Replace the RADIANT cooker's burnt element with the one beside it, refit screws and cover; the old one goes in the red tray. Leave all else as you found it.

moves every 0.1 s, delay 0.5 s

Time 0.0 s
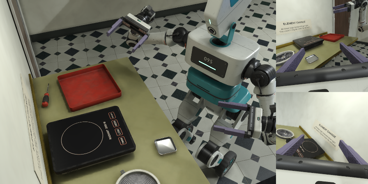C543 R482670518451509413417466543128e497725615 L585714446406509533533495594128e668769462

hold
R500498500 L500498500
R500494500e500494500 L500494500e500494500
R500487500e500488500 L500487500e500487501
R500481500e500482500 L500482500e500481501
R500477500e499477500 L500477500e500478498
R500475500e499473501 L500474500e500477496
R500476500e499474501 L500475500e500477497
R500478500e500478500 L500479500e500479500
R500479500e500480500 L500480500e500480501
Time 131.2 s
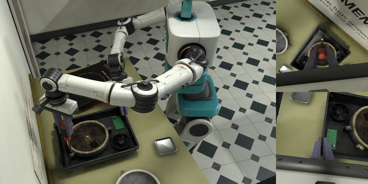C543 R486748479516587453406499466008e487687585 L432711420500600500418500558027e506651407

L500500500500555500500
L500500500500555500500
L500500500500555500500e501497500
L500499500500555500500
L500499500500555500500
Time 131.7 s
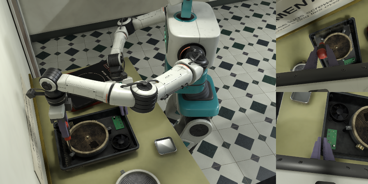C543 R486748479516587453406499466008e487687585 L432711420500600500509500600027e506651407

L500500500500555500500
L500500500500555500500
L501500500500555500500
L501501501500551500500
L500504501500532500500
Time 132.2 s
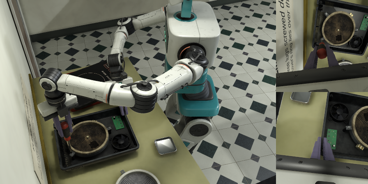C543 R486748479516587453406500466008e487687585 L432711420500600500591500542027e506651407

L500507500
L500504500500495500500
L500503500500485500500
L500503500500468500500
L500503499500452500500
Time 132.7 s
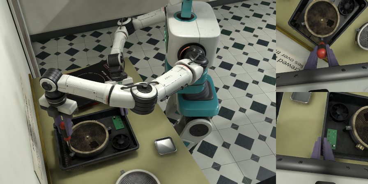C543 R486748479516587453406500466008e487687585 L432712420500600500586500449027e506653407

L500503499500446500500e501496500
L500503499500444500500
L500503500500444500500
L500503500500444500500
L500503500500444500500
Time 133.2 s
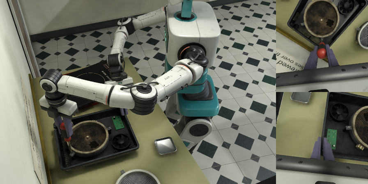C543 R486748479516587453406500466008e487687585 L432712420500600500597500477027e506653407

L501503500500443500500
L501503500500443500500
L500503500500444500500
L500503500500444500500e501497500
L500503500500444500500
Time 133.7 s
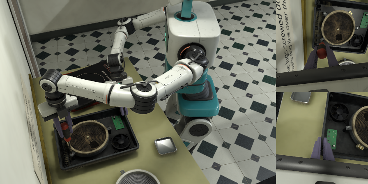C543 R486748479516587453406499466008e487687585 L432712420500600500570500572027e506652407

L500503500500444500500
L500503500500444500500
L500503500500444500500
L500503500500443500500
L500503500500443500500e501497500
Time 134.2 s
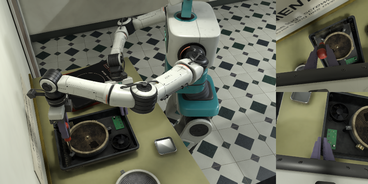C543 R486748479516587453406499466008e487687585 L432712420500600500472500596027e506651407

L500503500500444500500
L500503500500444500500
L500503500500444500500
L500503500500444500500
L500503500500447500500
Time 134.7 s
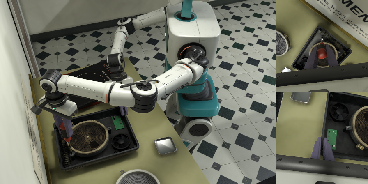C543 R486748479516587453406499466008e487687585 L432712420500600500403500524027e506650408

L500503500500467500500
L500503500500488500500
hold
hold
L500499500500505500500
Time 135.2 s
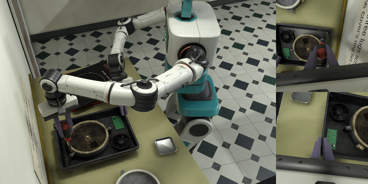C543 R486748479516587453406499466008e487687585 L432712420500600500430500429027e506650408

L500495500500514500500
L500494500500529500500
L500497500500542500500e500497501
L500500500500548500500
L500499500500549501500
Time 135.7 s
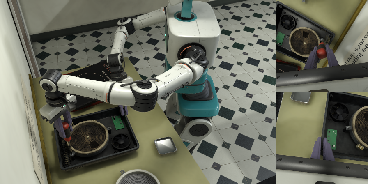C543 R486748479516587453406499466008e487687585 L432712420500600500444500417027e506650408

L501499500500550501500
L501500500500550500500
L500500500500550500500
L500499500500550500500
L500499500500550500500
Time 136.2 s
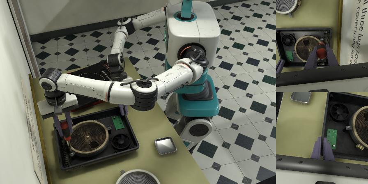C543 R486748479516587453406500466008e487687585 L432711420500600500404500472027e506649408

L500500500500549500500e499498501
L500500500500549500500
L500499500500550501500
L500499500500550500500
L500500500500550500500
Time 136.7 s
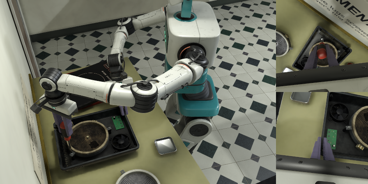C543 R486748479516587453406500466008e487687585 L432711420500600500421500562027e506651407

L500500500500550500500
L500501500500546500500
L500504500500528500500
L500507500
L500505500500496500500
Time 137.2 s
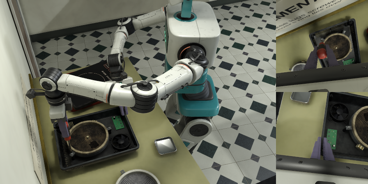C543 R486748479516587453406500466008e487687585 L432711420500600500504500600027e506651408

L500503500500486500500
L500503500500470500500
L501503500500457500500e502497499
L501503500500451500500
L500503500500449500500
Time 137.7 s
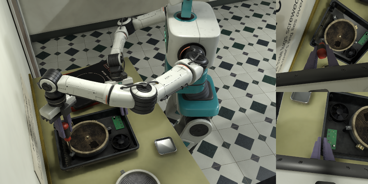C543 R486748479516587453406500466008e487687585 L432712420500600500553500585027e506652407

L500503500500449500500
L500503500500449500500
L500503500500449500500
L500503500500449500500
L501503500500449500500e503497499
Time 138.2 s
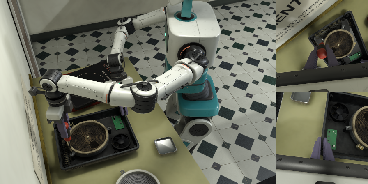C543 R486748479516587453406500466008e487687585 L432712420500600500489500599027e506651407

L501503500500449500500
L500503500500449500500
L500503500500449500500
L500503500500449500500
L500503500500449500500
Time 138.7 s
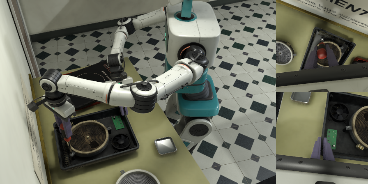C543 R486748479516587453406500466008e487687585 L432712420500600500413500549027e506650407

L500503500500449500500
L500503500500453500500
L500503500500470500500e501497500
hold
hold
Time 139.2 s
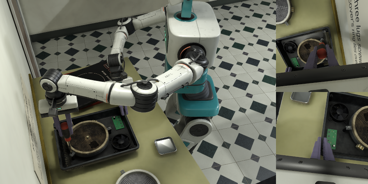C543 R486748479516587453406500466008e487687585 L432712420500600500410500457027e506650408

L500503500500499500500
hold
hold
L500501500500501500500
L500499500500503500500
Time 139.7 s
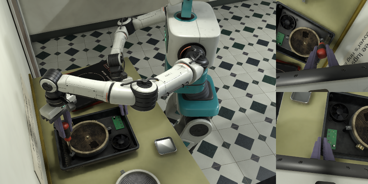C543 R486748479516587453406500466008e487687585 L432712420500600500445500417027e506649408

L500498500
L500497500
L500497500
L500497500
L500495500
L500494501
hold
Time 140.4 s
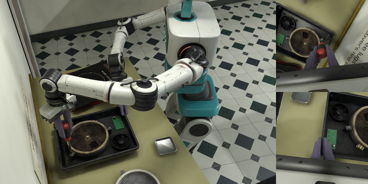C543 R486748479516587453406500466008e487687585 L432712420500600500443500418027e506649408

hold
hold
R503500500500498499522
hold
hold
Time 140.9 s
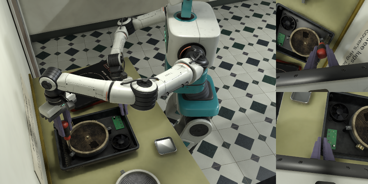C543 R486748479516587453406500466008e487687585 L432710420500600500443500418027e506648408

hold
hold
R499499500500500500500
hold
hold
hold
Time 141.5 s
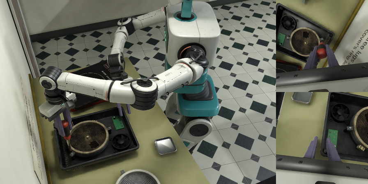C543 R487748479517587453406500465030e487687585 L432710420500600500443500418027e506648408

R500492500 L500498500
R500483501 L500496500
R498469503501502499500 L500492500
R495461508503506498500 L501489500
R485471523508516496500 L503486500500502501500
R476486539512527494500 L506485501499504503500
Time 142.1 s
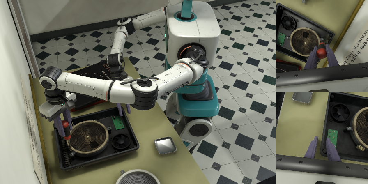C543 R487748479518587453406500465030e487687585 L432710420500600500443500418027e506648408

R472495546514533493500 L511487503498507505500
R471498548514534494500 L516490503498509506500
R471499548513535496500 L519493503497511507500
R470499548512536497500 L520495504497512507500
R470499548511536498500 L520495505496513507500
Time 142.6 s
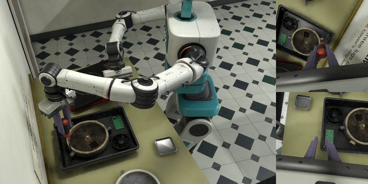C543 R482733486513590458402507483030e484676591 L433704420499600500441499419027e508646407

R470499548510536499500 L520495504496513507500
R470498548509536501500 L521495504496512507500
R470498548508537503500 L521495504495512507500
R470497547507537504500 L520495504494512507500
R470497547506537505500 L520495504494512507500
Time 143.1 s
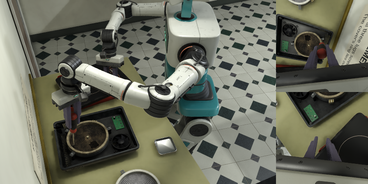C543 R466732513500597476414512550030e485668603 L442700422485599496427486433027e522648397

R470497548505537507500 L519495504495511506500
R471498548504536508500 L518495503495510505500
R471497548503536510500 L516496503494509505500
R471497547502535511500 L514497503495508504500
R473497544501532511500 L510497502497506503500
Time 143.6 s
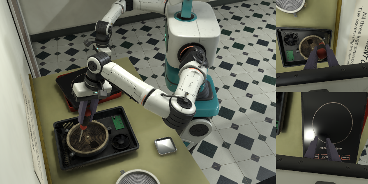C543 R450730540486599496467500594030e488663613 L454697424469595491417468454027e537654390

R476497538501528511500 L507497501497504502500
R482498528500521509500 L505498501498503501500
R489499518500514506500 L504499501499502501500
R495499509
L501500500
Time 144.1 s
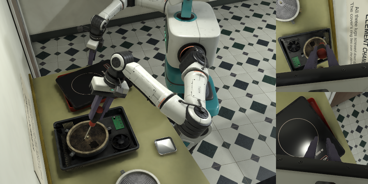C543 R434729566473595515534495594030e492662621 L463695426457590488415456472027e546659388

R500500500500500501500
hold
R500500500
hold
B499500505
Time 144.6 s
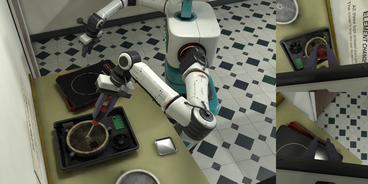C543 R427728577468592524560500580030e493662623 L465694426455588488415453477027e548660387

B498500515
B497500526
R500500498 L501500499 B496500535
L501500499 B495500544
B494500553
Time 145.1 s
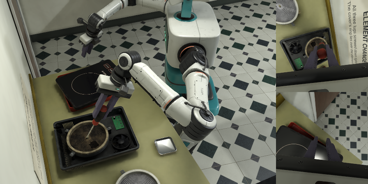C543 R427728577467591524560501580030e492662622 L465695426455589488415453477027e549660387

B493499560
L501499499 B492499566
R500499499 L501499500 B491499571
B491500575
B491500578
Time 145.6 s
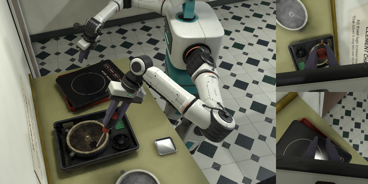C543 R424728558464591519549501587030e481662609 L480695413457589482418454466027e572660386

L500500500499499500500 B491499579
B491499578
R500500501 B491499576
B491500573
B492500569
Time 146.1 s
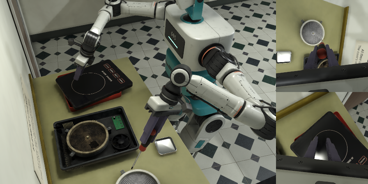C543 R425728518461591509524500597030e466662582 L518694393463588472430453445027e615660392

B492500563
B493499556
B494499548
R499500501 B496500539
L499500500 B497500530
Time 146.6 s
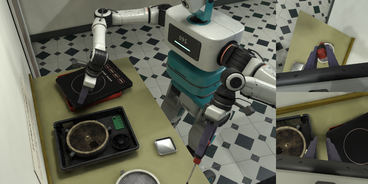C543 R438728476460591498495500600030e459662550 L563695384473588461450453428027e656660410

B498500520
R500500501 L499499500500501500500 B499500509
R499500502 L498499500
hold
hold
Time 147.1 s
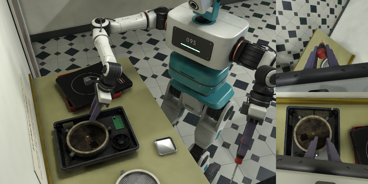C543 R453728453461591490476500597030e459662531 L593694386481588457464453419027e677660427

hold
R496503497
R490506493
R483511487
R479514484500499500500
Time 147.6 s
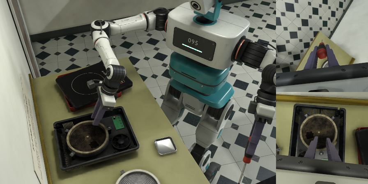C543 R454728450461591489474501597030e459662529 L596694386482588457465453419027e678660428

R482512486
R488507491500499501500
R494503496500500501500
hold
hold
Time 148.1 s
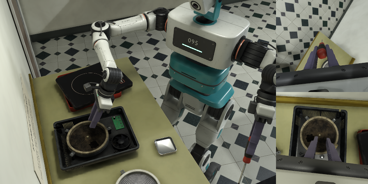C543 R449731446461592489474500597030e460665526 L597694386482588457465453419027e679660428

hold
R500507500
R499515500500500500497
R499522500
R500523500
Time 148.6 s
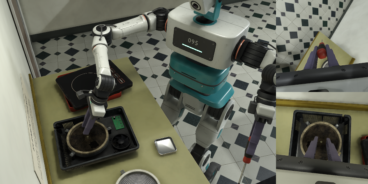C543 R445734443461591489473500596030e461666524 L596694386482588457465453419027e679660428

R500520500
R500515500
R500508500
R500502501
hold
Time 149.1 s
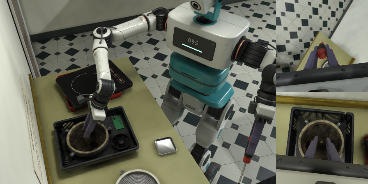C543 R444743442461591489473500596027e462670524 L596694386482588457465453419027e679660428

hold
R500500500500500500473
hold
hold
hold
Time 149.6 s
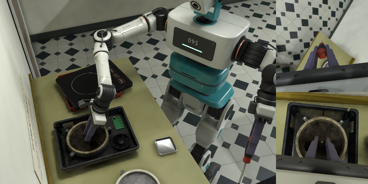C543 R444747443461591489473500596027e462672524 L596694386482588457465453419027e679660428

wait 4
R500496500
R500491500
R499487499
R500487499
R500490500
hold
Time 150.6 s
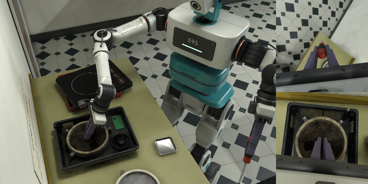C543 R444747443461591489473500596008e462672524 L596694386482588457465453419027e679660428

hold
hold
R501491500
R503483500500499500500
R512476500500493500500
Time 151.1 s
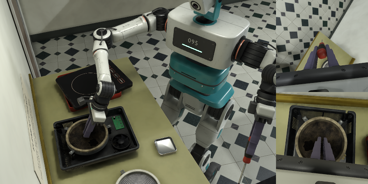C543 R444742443461591489473500596008e462670524 L596694386482588457465453419027e679660428

R523475501500485500500
R532482502500479500500
R536491502500475500500
R539497502500474500500e495495511
R539497502500474500500
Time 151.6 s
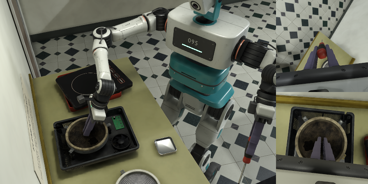C543 R445738443461591488471500596008e461667525 L596694386482588457465453419027e679660428

R540496502500474500500
R539495502500474500500
R540496503500474500500
R540496503500475499500
R540497503501475499500
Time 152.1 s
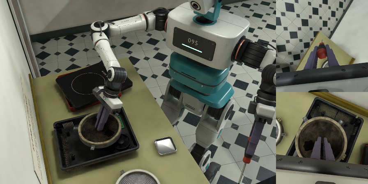C543 R464732443470591473433500574008e458664532 L596694386482588457465453419027e679660428

R540496503500474500500
R541496504500474500500
R540496505500474500500e501497496
R540496505500474500500e502496494
R539496505500475500500e502498493
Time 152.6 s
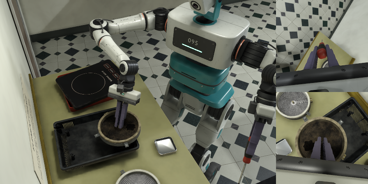C543 R486730444487591462406500533008e457664535 L596694386482588457465453419027e679660428

R539496505500475500500e503500491
R537496505500476499500e504500489
R528497504500482499500
R518497502500488500500
R509498502
